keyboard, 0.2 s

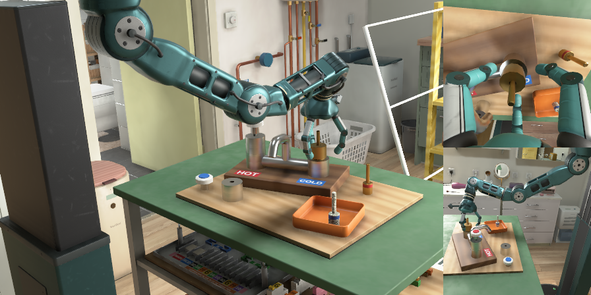R 235 510 1437, 0 100 0, 30 0 -95, 77, tips 0 -49 153, 39 23 153, -40 23 153. Base. Camera 631, -2 32 95, 100 6 0

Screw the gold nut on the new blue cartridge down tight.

> a1 w2 q4 x9 thumb 0 3 0 index -3 -1 0 middle 2 -1 0
